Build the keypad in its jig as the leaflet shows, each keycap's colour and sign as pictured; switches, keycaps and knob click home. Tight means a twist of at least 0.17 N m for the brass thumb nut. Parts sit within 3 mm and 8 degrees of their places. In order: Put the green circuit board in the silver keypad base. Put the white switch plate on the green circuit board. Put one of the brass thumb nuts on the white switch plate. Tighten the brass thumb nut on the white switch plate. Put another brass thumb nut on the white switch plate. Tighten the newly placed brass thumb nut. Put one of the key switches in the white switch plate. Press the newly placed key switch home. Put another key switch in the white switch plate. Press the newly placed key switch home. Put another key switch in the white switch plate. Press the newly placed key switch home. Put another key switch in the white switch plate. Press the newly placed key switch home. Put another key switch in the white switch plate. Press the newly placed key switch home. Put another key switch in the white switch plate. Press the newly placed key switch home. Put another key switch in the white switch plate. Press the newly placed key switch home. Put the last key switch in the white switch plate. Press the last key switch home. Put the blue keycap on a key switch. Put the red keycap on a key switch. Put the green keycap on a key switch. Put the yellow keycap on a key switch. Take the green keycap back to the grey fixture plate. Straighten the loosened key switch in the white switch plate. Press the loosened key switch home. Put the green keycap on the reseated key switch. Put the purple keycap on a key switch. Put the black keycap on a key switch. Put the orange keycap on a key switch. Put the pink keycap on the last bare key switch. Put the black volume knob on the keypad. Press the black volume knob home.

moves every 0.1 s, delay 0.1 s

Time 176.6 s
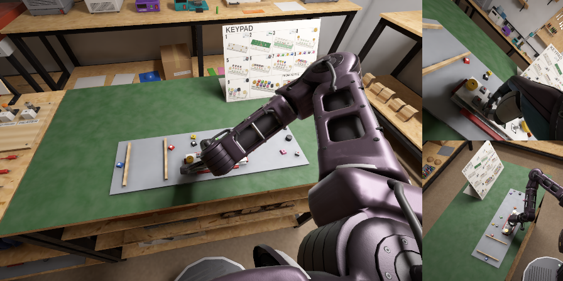C552 R496627331499600505484495599003t512528604i513550605m506538554r491535549l482534544e557552326 E476552

R500503499
R500503499
hold
hold
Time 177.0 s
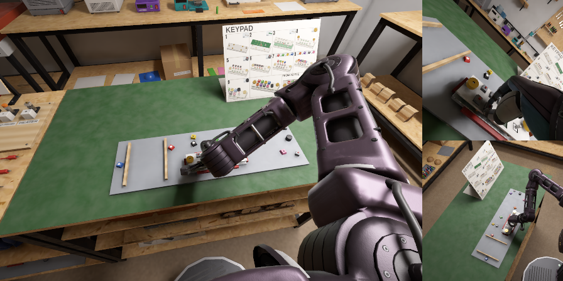C552 R496628331499600505484495599003t512528604i513550605m506538554r491535549l482534544e557553326 E476552

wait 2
Rt502505499i501495498r500501499
Rt500502500i500498500r500500499
Rt500499500i500501500r500499500
Rt500497500i500503500r500500501
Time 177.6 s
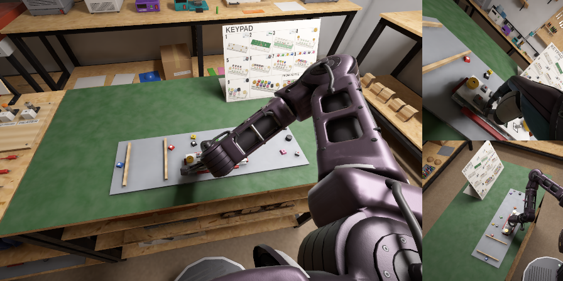C552 R496628331499600505484495599004t513527604i513550605m506538554r491535548l482534544e557553326 E476552

Ri500503500
Rt500498500
hold
Ri499502500
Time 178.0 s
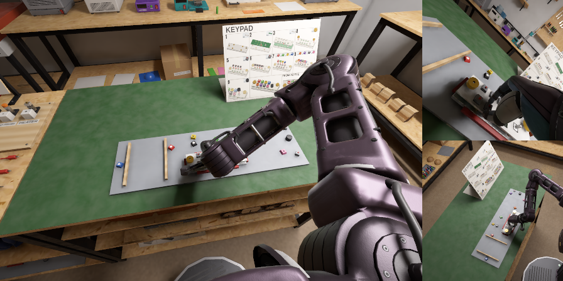C552 R496628331499600505484495599008t513525604i513552605m506538554r491535549l482534544e557553327 E476552

R499499500
R499493500i499502500e500493501
R499487498i500502500m500500501r500499500l500500501
R500488492497500500500i500501500m500501503r500500502l500499502
R502493488495500499500m500500504r500500503l501498503
